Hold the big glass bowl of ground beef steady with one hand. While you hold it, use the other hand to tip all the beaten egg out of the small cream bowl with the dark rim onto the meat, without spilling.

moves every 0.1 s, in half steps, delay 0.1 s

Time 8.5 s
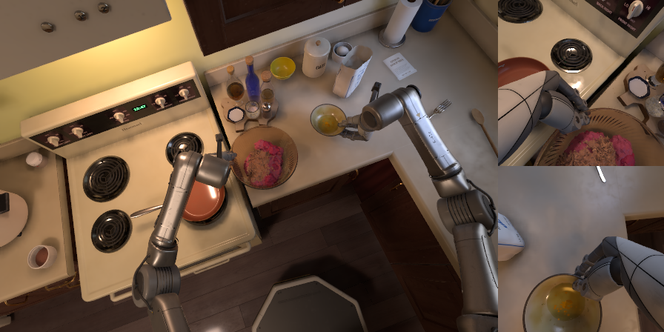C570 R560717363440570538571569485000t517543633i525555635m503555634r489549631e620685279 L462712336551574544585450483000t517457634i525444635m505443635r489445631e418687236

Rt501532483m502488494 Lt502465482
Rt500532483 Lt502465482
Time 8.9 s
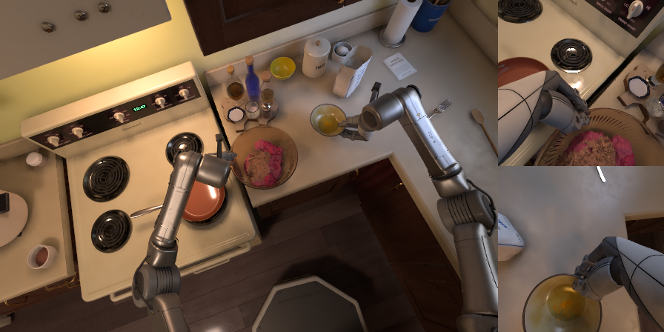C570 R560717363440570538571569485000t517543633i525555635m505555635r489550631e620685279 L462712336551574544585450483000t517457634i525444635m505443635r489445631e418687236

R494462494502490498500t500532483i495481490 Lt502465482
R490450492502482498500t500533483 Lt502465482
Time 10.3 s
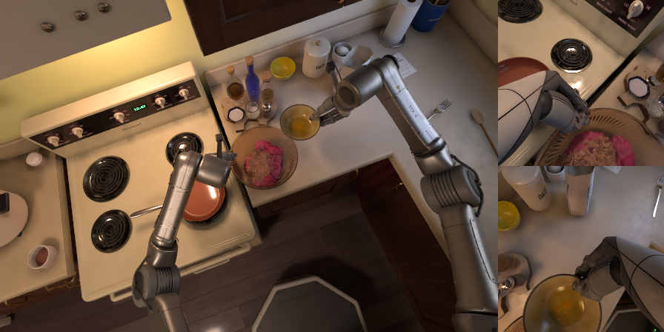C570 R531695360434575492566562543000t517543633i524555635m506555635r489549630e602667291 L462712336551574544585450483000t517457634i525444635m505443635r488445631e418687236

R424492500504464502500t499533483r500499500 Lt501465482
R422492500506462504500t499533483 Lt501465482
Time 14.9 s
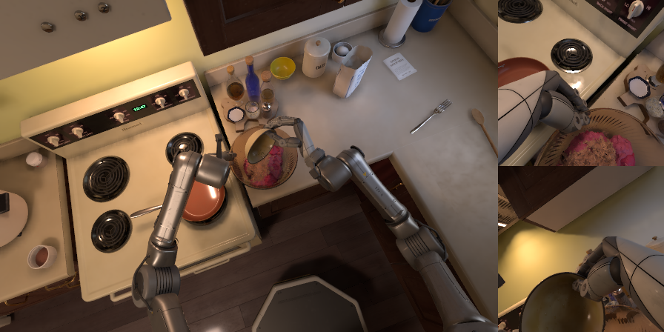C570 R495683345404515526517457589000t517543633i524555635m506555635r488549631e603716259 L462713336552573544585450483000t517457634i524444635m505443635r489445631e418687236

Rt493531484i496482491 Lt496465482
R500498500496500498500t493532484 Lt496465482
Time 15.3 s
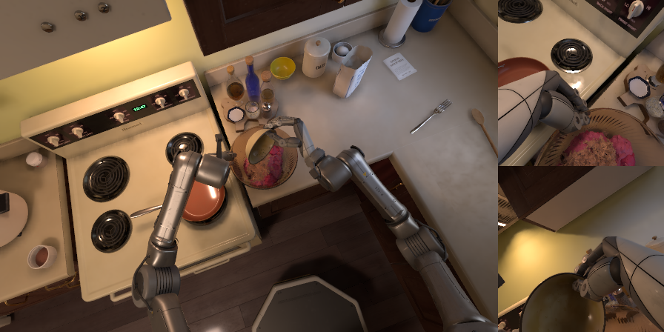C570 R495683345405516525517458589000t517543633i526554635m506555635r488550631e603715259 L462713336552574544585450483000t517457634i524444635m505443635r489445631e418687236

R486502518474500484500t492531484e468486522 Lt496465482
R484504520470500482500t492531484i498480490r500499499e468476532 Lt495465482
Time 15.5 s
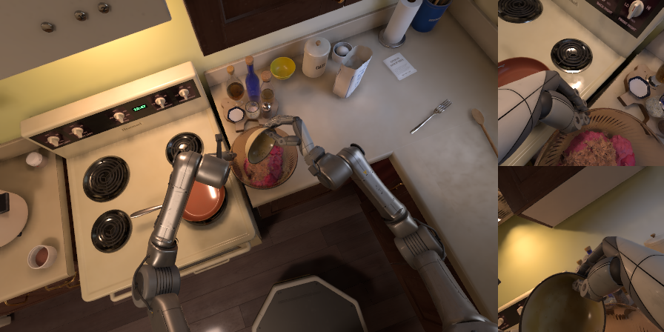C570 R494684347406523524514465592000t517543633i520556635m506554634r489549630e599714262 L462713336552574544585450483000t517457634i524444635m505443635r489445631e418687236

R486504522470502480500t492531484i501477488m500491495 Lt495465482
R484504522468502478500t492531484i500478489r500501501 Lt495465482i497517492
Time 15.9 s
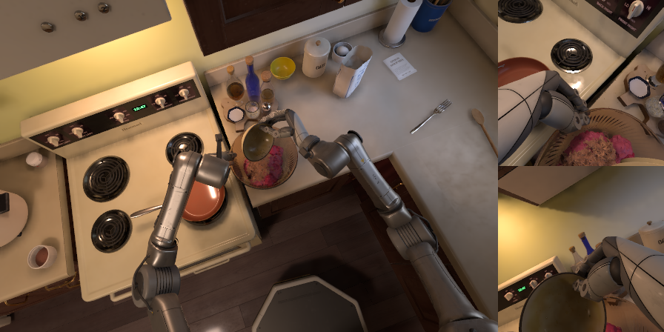C570 R490686352411542517511485598000t517543633i524555635m506555635r489550631e594706270 L462713336552573544585450483000t517457634i520443635m505443635r489445631e418687236

R488500520468504476500t492532484r500497498 Lt495465482i502521490
R488496518468504478500t492532484i496484492 Lt495465482i500520490
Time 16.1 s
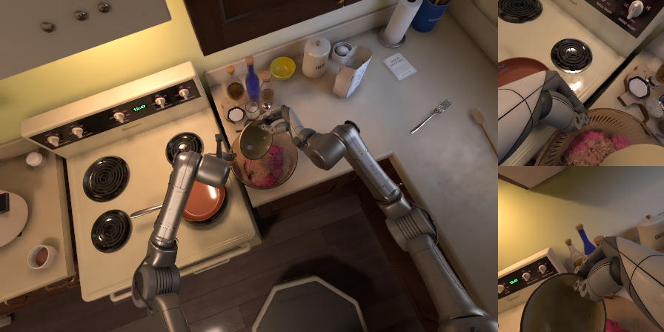C570 R489687353414549513511493599000t517543633i525554635m506555635r488550631e593703273 L462713336552573544585450483000t517458634i521443635m505443635r489445631e418687236

R488496516470502478500t492532484 Lt495465482i496517492m500510495
R490496514470502476500t492532484i497482491 Lt494465482
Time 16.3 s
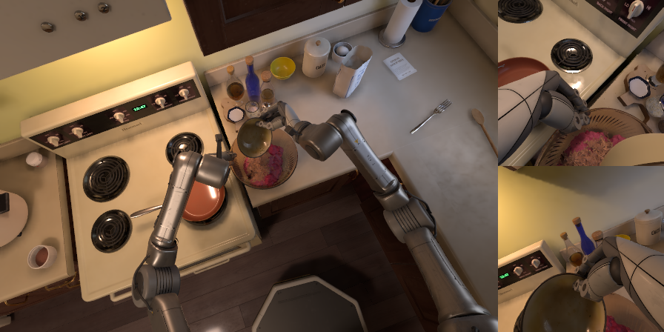C570 R488688356418557508512503599000t517543633i524555635m506555635r488550631e590696278 L462713336552574544585450483000t517458634i524444635m505443635r489445631e418687236

R490496514470502476500t492531484i498480490r500499500 Lt494465481i495515492
R492496512470502476500t492531484i498480489 Lt495464481i492512494
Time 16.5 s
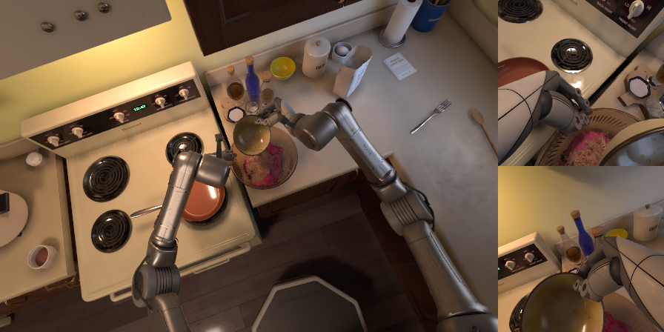C570 R487688357424564502514513598000t517543633i522555635m506554634r488549630e586689282 L462713336551574544585450484000t517458634i530445635m505444635r489445631e418687236

R498500510468502476500t492532484i498481490 L502496496t495464482i492513494
R510502508468504478500t492532484i496483492r501498499e454436522 Lt495465482i493515493
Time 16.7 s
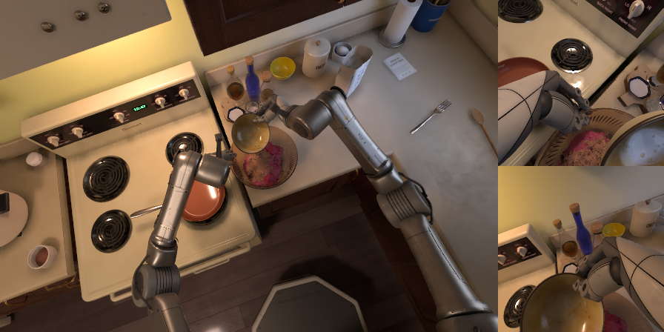C570 R486689359431572493517525595000t517543633i525554634m506555635r488550631e579678288 L462713336552574544585450483000t517457634i528444635m505443635r489445631e418687236

R522502508468506480500t492532483i496485492e460442516 Lt495465482i494516492
R538506506470510480500t492532484i496484492 Lt495465482i495517492
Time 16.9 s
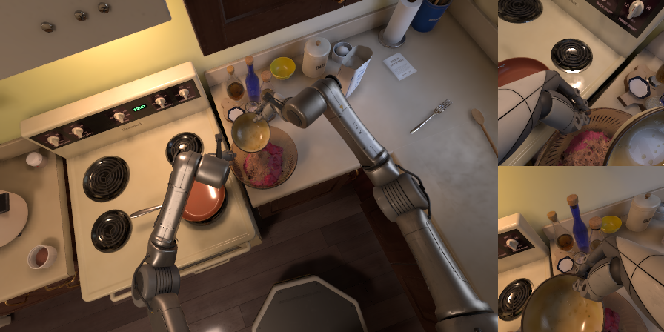C570 R487689359435575487519533592000t517543633i525554635m506555635r488550631e577675288 L462712336552573544585450483000t517457634i526444635m505443635r489445631e418687236

R548508504470514482500t492532484i495485493 Lt494465482i496518491
R560510502472520484500t492532484i494488494r500497498 L502496498t494465482
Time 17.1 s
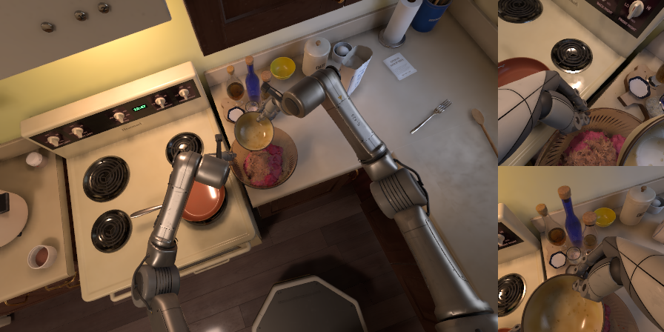C570 R492691360442578479527543586000t517543633i528553634m506555635r489551631e574668290 L462713336552573544585450483000t517457634i526444635m505443635r489445631e418687236

R570508500474524486500t492532483r500496498 Lt494465482i494516492
R578508498480528488500t492532484e534476510 Lt494465482
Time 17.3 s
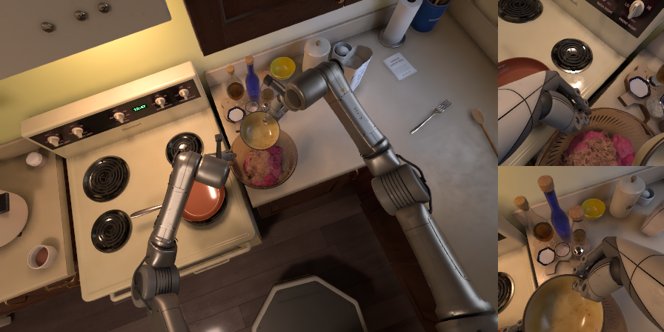C570 R498692360444579475536550579000t517543633i528554635m506555635r489550631e576665291 L462713336552574544585450483000t517458634i527444635m505443635r489445631e418686236

R582506496484532490500t492532484i494484492r500498499e546482508 Lt494465482
R584504496488536492500t492531484e552494502 Lt494465482i496518491
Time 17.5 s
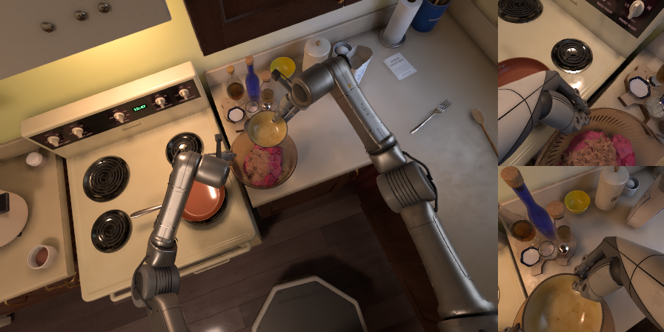C570 R504693360445580475544553573000t517543633i527555635m506555635r489550630e579665292 L462713336552574544585450483000t517457634i525444635m505443635r489445631e418687236

R582502496492536496500t492531484i495483491e556496502 Lt494465482
R580504494496538498500t492531484i496482491 Lt494465482
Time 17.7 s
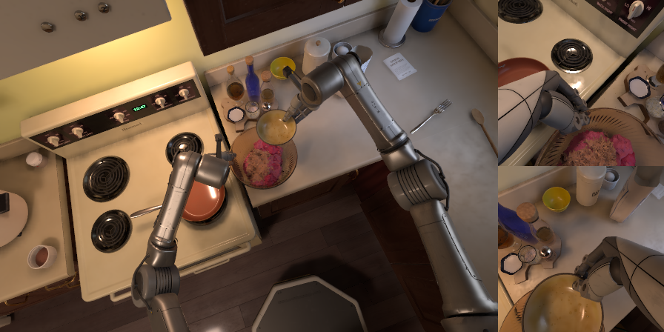C570 R515694361444580481557555561000t517543633i525555635m506555634r489549630e588664293 L462713336552574544585450483000t517457634i525444635m505443635r489445631e418687236

R578504494498538498500t492531484i496481491 Lt494465482
R574508494500538498500t492532484i497481490e552506494 Lt494465482
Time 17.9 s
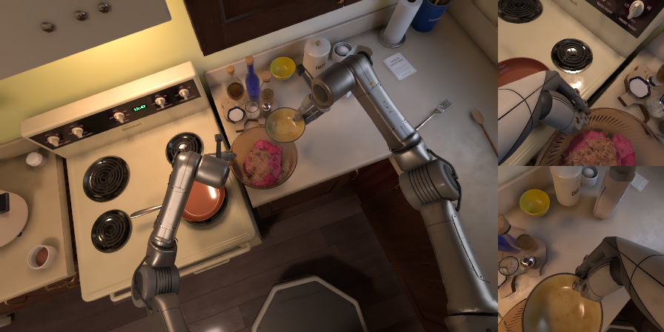C570 R523695361442581488565555552000t517543633i524555635m506554634r489549630e595666292 L462713336552574544585450483000t517457634i526444635m505443635r489445631e418687236

R572510494500538500500t492532484e554504492 Lt494465482
R570514494498538500500t492532484i496482491e546508490 Lt494465482
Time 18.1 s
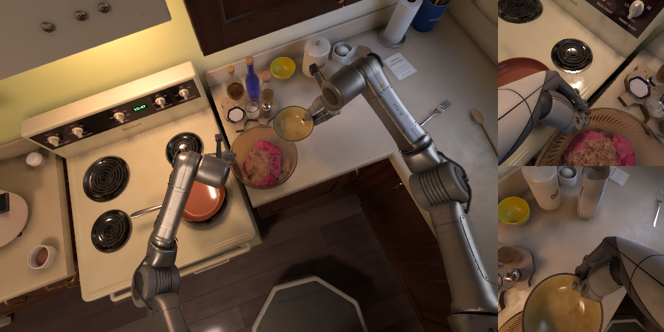C570 R531696361441581497573554542000t517543633i524555635m506554634r489549630e602666291 L462713336552574544585450483000t517457634i526444635m505443635r489445631e418687236

R566516496498538500500t492532484e542504490 Lt494465482
R560522496500538500500t492532484e542500490 Lt494465482
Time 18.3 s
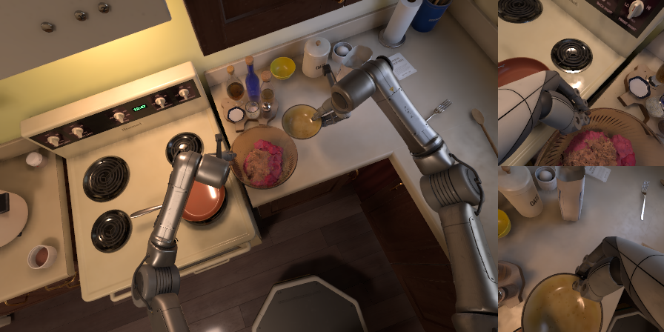C570 R536697361441581503577554534000t517543633i524555635m506554634r489549630e605667290 L462713336552574544585450483000t517457634i526444635m505443635r489445631e418687236

R558526496500538500500t492532484 Lt494465482
R556532496498538500500t492532484r499500500 Lt494465482
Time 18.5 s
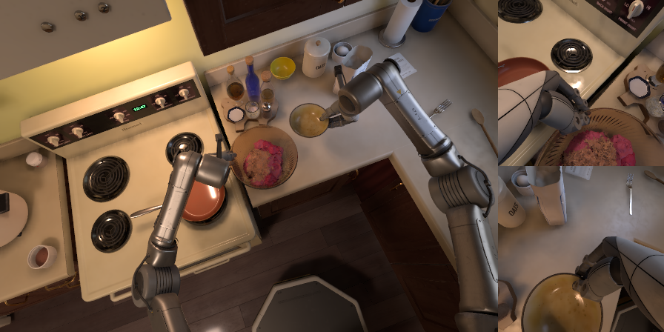C570 R543700361442581511581554523000t517543633i524555635m506554634r489549630e610667289 L462713336552574544585450483000t517457634i526444635m505443635r489445631e418687236

R552538498498538500500t492532484 Lt494466482
R546550498500538500500t492532484 Lt494466482
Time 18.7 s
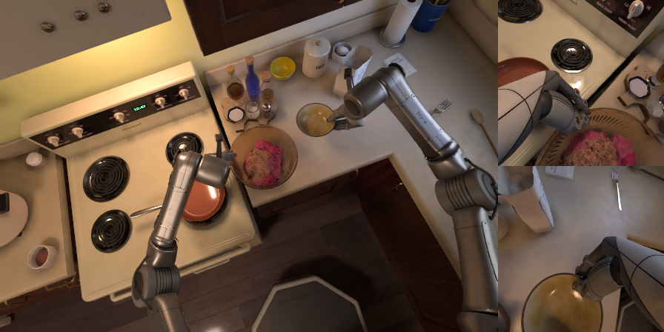C570 R550704361445581521583555508000t517543633i524555635m506554634r488549630e615670287 L462713336552574544585450483000t517457634i526444635m505443635r489445631e418687236

R542562500500536500500t492531484r501497499 Lt494466482r500505497
R532568500500530500500t492531484 Lt493466482
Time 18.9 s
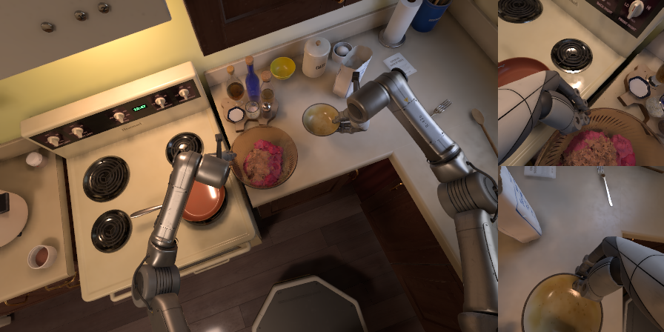C570 R554709362448581527584554499000t517543633i524555635m506554634r488549630e616671286 L462713336552574544585450483000t517457634i526444635m505443635r489445631e418687236

R520566502500524500500t492531484 Lt493466482
R510552502500514500500t492531484 Lt493466482
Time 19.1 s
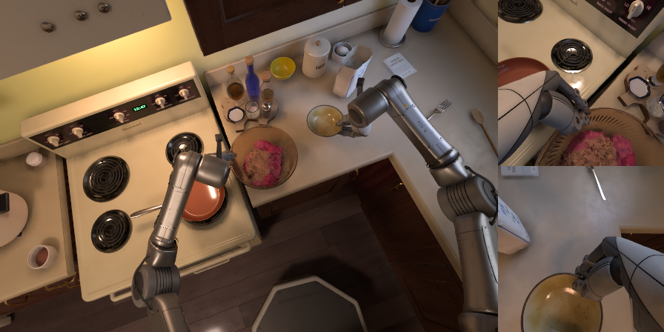C570 R559718363452581533583554487000t517543633i524555635m506554634r489548630e616676284 L462713336552574544585450483000t517457634i526444635m505443635r489445631e418687236

R504536500500506500500t492531484e486522496 Lt493466482r500504498
R500518498t492531484 Lt493466482
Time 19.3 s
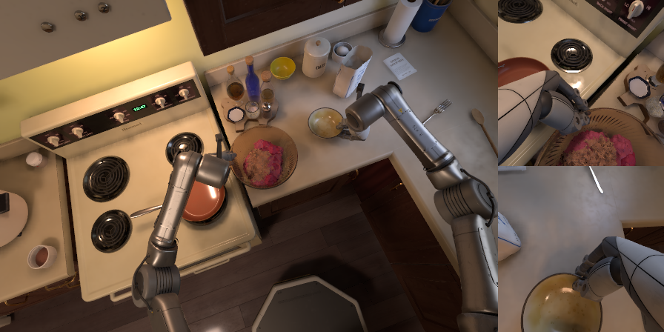C570 R559723363453581535582554484000t517543633i524555635m506554634r489548630e616678284 L462713336552574544585450483000t517457634i526444635m505443635r489445631e418687236

R500508498t492531484 Lt493466482
R500500498502502500500t492531484 Lt493466482
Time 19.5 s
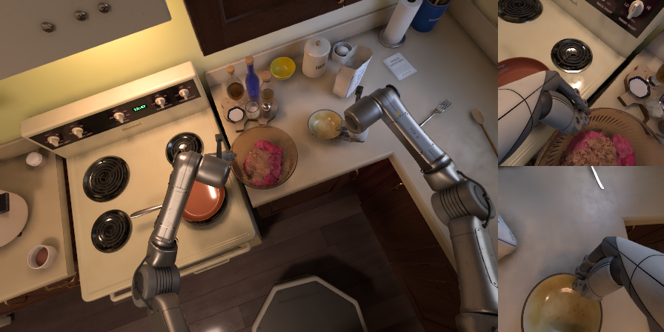C570 R559726363453581535582554483000t517543633i524555635m506554634r489548630e615680283 L462713336552574544585450483000t517457634i526444635m505443635r489445631e418687236

Rt492531484 Lt493466483
Rt492531484 Lt493466483
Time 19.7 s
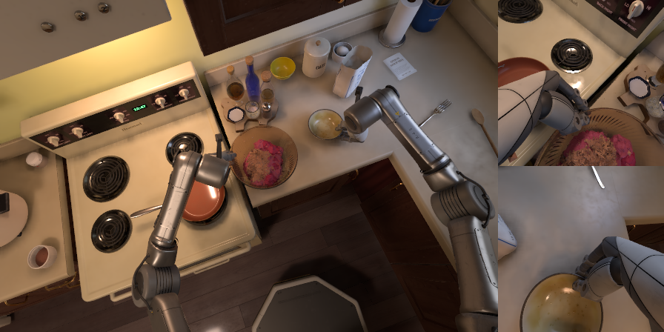C570 R559726363454581536582554483000t517543633i524555635m506554634r489548630e615680283 L462713336552574544585450483000t517457634i526444635m505443635r489445631e418687236

Rt492531484 Lt493466483
Rt492531484 Lt493466483
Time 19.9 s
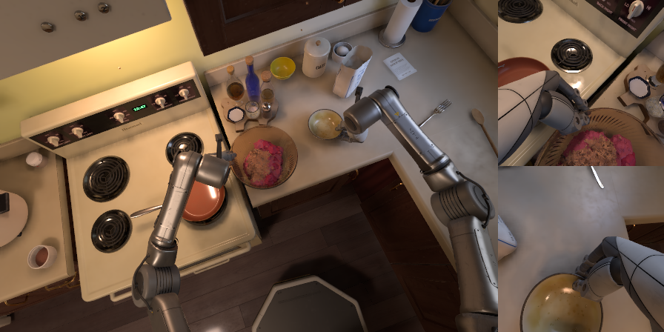C570 R559726363454581536582554483000t517543633i524555635m506554634r489548630e615680283 L462713336552574544585450483000t517457634i526444635m505443635r489445631e418687236

Rt492531484 Lt493466483
R500500498t495516494i498491496m500495498r500499499 Lt495482493i497509496m500505497r500502499
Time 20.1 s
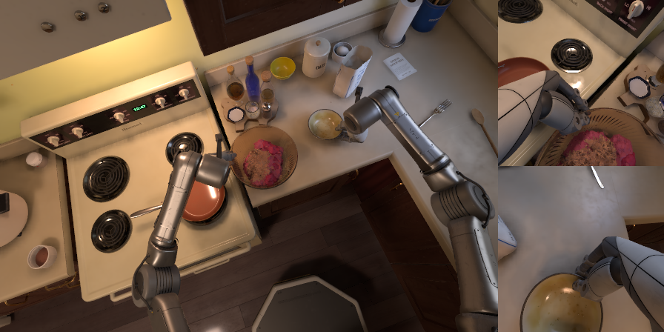C570 R559726363454581536582554483000t517543633i524555635m506554634r489548630e615680283 L462713336552574544585450483000t517457634i526444635m505443635r489445631e418687236

Rt500499500i500499500m500499500r500499500 L502498498t500500499i500501500m500501500r500501500
Ri500501500m500501500r500501500 Lt500501500i500499500m500499500r500499500
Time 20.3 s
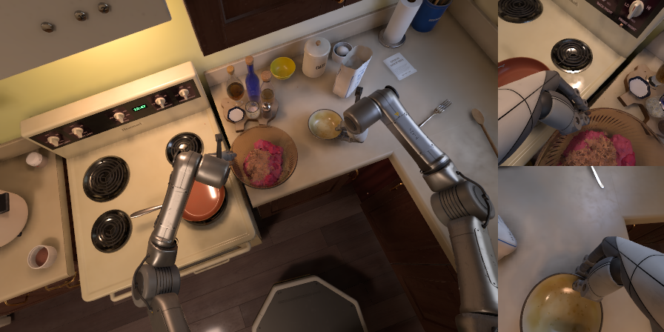C570 R559726364454581536582554483000t517542633i524555635m506554635r489548630e615680283 L462712336552574544585450483000t517458634i526443635m505443635r489445631e418687236

L500496496
R504494496t500501500i500502500m500502500r500502500 L498494496t500499500i500499500m500499500r500499500
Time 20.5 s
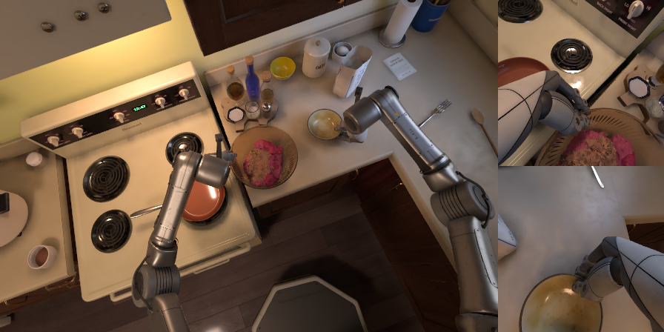C570 R559726363454581536582555483000t517540634i524556635m506555635r489548630e615680283 L462712336552573544585450483001t517460634i526443635m505442635r489444631e418687236

R506490496r500502500 L496490496t500500499m500499500r500499500
R510480494t499496500i500506500m500506500r500506500 L490478496t499504499i500495499m500495499r500495500
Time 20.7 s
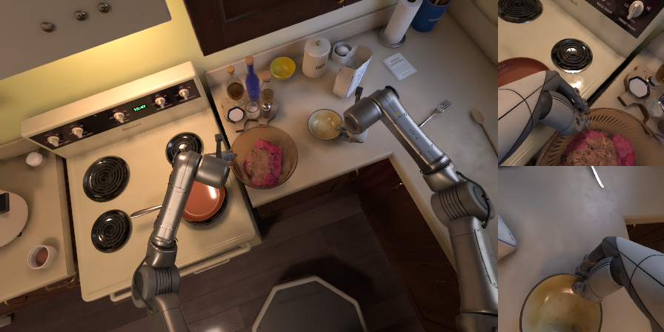C570 R559726363454581536582555483000t517540633i524557635m506556635r489550630e615680283 L462712336552573544585450483002t517460634i526441635m505441635r489443631e418687236

R518466490t499491500i500510500m500511500r500508500 L484464494t499509500i501489500m500491500r500491500
R530448482t498489500i500512500m500513500r500518502 L476446488t498511501i499487500m501489500r500488500
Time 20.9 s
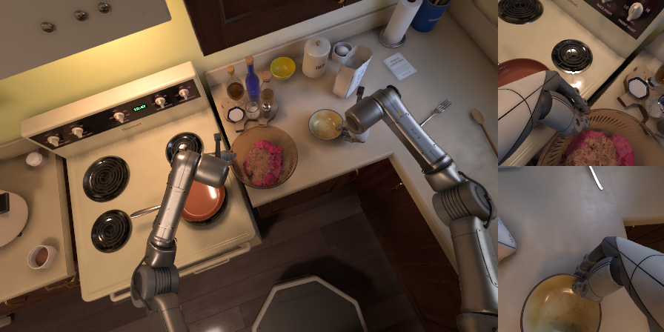C570 R560724363454581536582555483003t517540634i524559635m506558635r489552630e616679283 L461710336552573544585450483005t517461633i526440635m505440635r489442631e418686236

R538432474t498490500i500511500m500511500r500513501e544460498 L470428482t498509501i499490501m501490501r500488500
R542422468t499495500r500510500e552450496 L466418476m501494500e478466498
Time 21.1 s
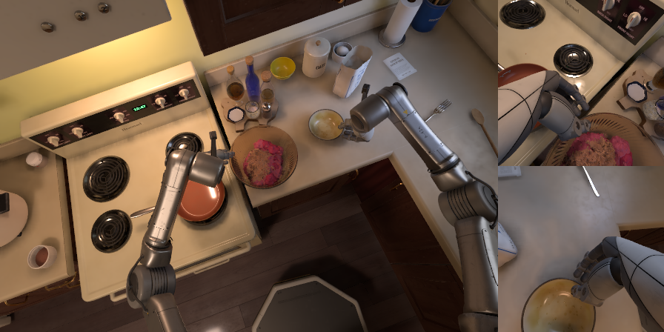C570 R563719362454581536582555483019t516532634i525567635m506567635r489560631e620677282 L459705335552573544585450483020t516468634i526431635m506432635r489434631e415683236

R542418462r500508500e556442494 L472418468t500502500r500496500e478468498
R534430462m500501501e548446494 L480430468e478466498
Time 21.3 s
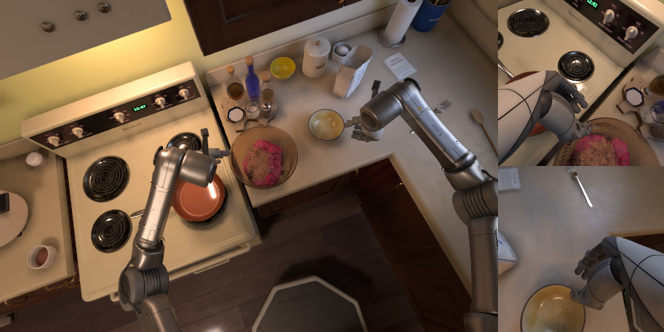C570 R569709357454581537582555483029t515528634i524573635m506573635r489569631e629669281 L454695332552573544585450483029t515472634i525427636m506427635r489427631e411678235

R526446468t500500501e536452494 L488446474e474458496
R514466478m500501500e522466498 L494466482e480464496
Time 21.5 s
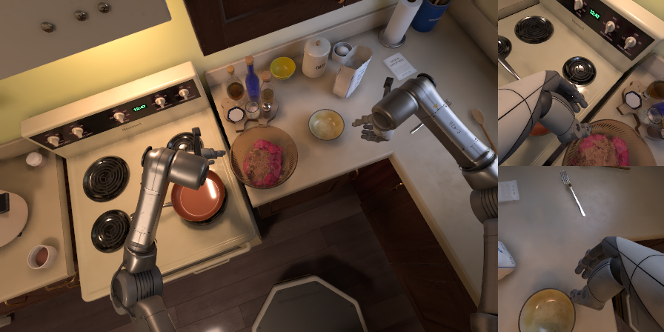C570 R572703354454581537582555483030t515527634i524573635m506573635r489574631e634664280 L453688329552573544585450483030t515472634i525427636m507426635r489426631e408673234

R506484490e506480502 L496484490
Re496496504
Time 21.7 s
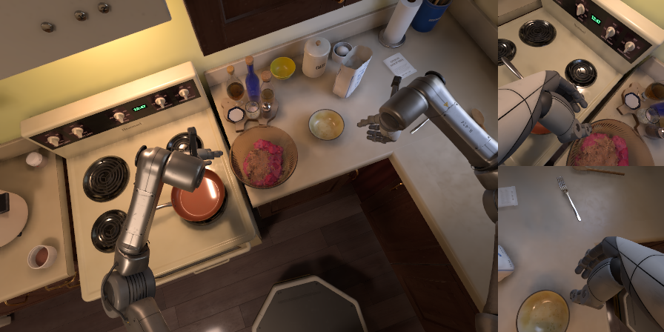C570 R574700352454581537582555483030t515527634i524574635m506573635r489574631e635662280 L452685328552573544585450483030t515472634i525427636m507426635r489426631e407671234

hold
hold
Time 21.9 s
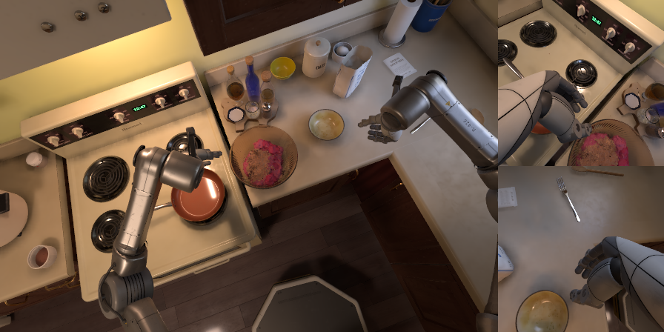C570 R574700352454581536582555483031t515527635i524574635m506574635r489574631e636661280 L452685327552573544585450483030t515472634i525427636m507426635r489426631e407671234

hold
hold
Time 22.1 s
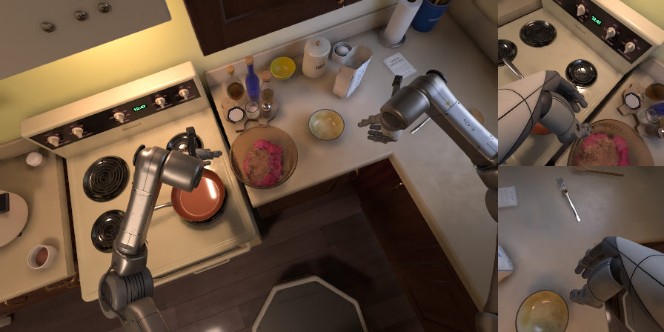C570 R574700352454581536582555483031t515527635i524574635m506574635r489574631e636661280 L452685327552573544585450483030t515472634i525427636m507426635r489426631e407671234

hold
hold
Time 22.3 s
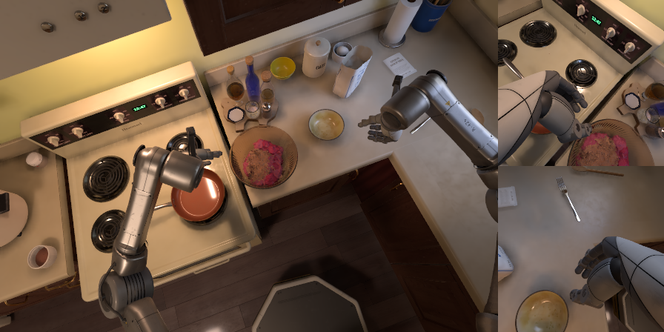C570 R574700352454581536582555483031t515527635i524574635m506574635r489574631e636661280 L452685327552573544585450483030t515472634i525427636m507426635r489426631e407671234

hold
hold
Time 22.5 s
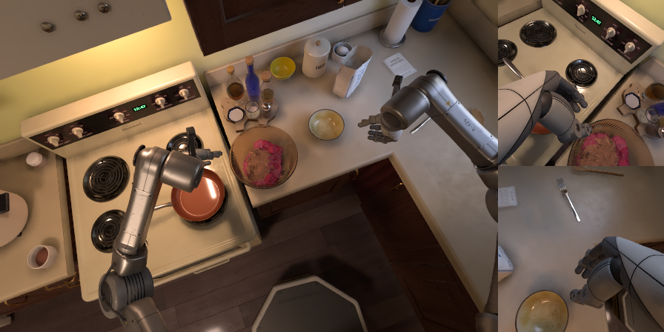C570 R574700352454581536582555483031t515527635i524574635m506574635r489574631e636661280 L452685327552573544585450483030t515472634i525427636m507426635r489426631e407671234

hold
hold
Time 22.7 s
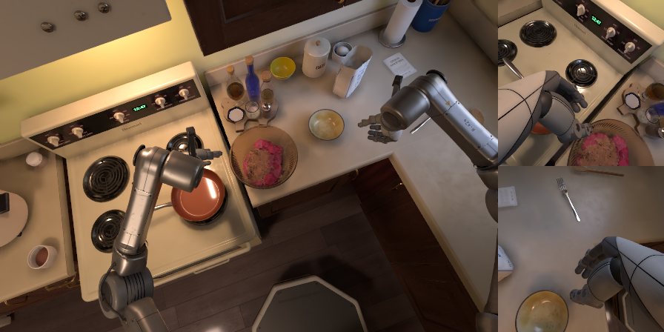C570 R574700352454581536582555483031t515527635i524574635m506574635r489574631e636661280 L452685327552573544585450483030t515472634i525427636m507426635r489426631e407671234

hold
hold
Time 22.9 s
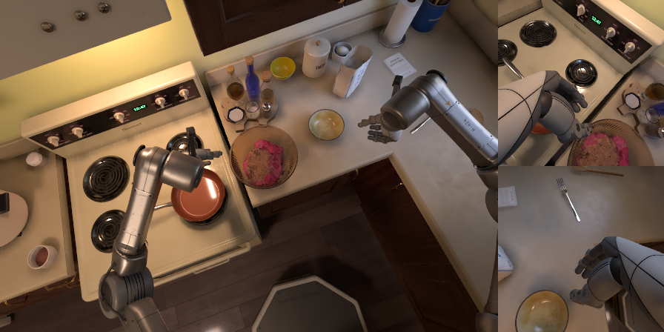C570 R574700352454581536582555483031t515527635i524574635m506574635r489574631e636661280 L452685327552573544585450483030t515472634i525427636m507426635r489426631e407671234

hold
hold
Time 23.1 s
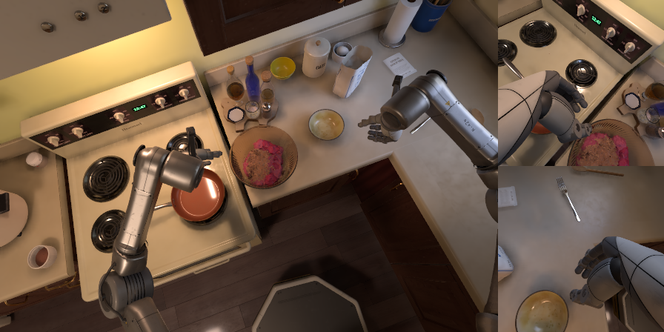C570 R574700352454581536582555483031t515527635i524574635m506574635r489574631e636661280 L452685327552573544585450483030t515472634i525427636m507426635r489426631e407671234

hold
hold
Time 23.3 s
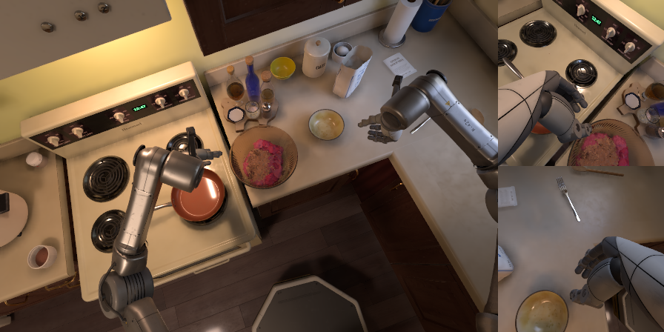C570 R574700352454581536582555483031t515527635i524574635m506574635r489574631e636661280 L452685327552573544585450483030t515472634i525427636m507426635r489426631e407671234

hold
hold
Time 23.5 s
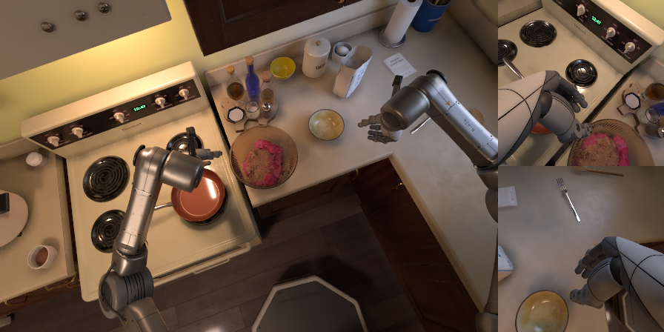C570 R574700352454581536582555483031t515527635i524574635m506574635r489574631e636661280 L452685327552573544585450483030t515472634i525427636m507426635r489426631e407671234

hold
hold
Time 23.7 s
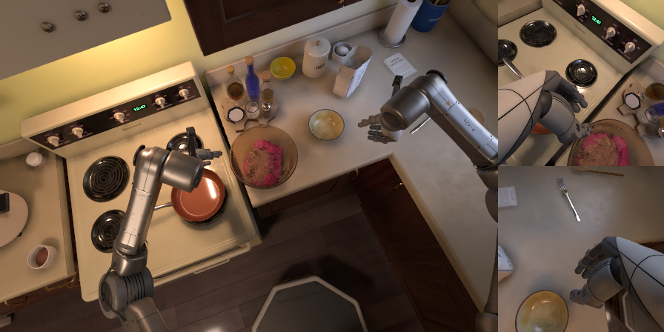C570 R574700352454581536582555483031t515527635i524574635m506574635r489574631e636661280 L452685327552573544585450483030t515472634i525427636m507426635r489426631e407671234

done
